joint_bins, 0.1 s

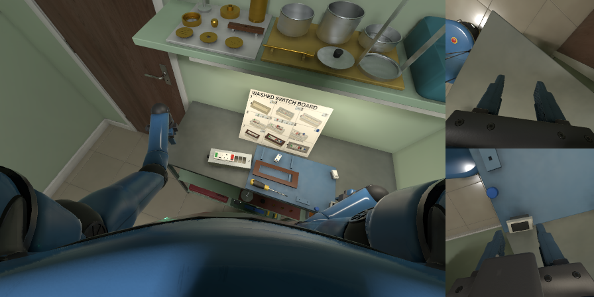R joints 63 1 93 0 -94 -130, 244 -543 913, 0 0 -100, 92 -40 0, 55. L joints 8 26 65 0 -91 -90, 585 288 942, 0 0 -100, 99 15 0, 50. Torso joints 845. Base. Camera 95 2 1752, 47 1 -88, 2 -100 0

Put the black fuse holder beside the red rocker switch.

128 129 125 128 130 128 149 128 128 128 128 128 128 136 128 128 128 128
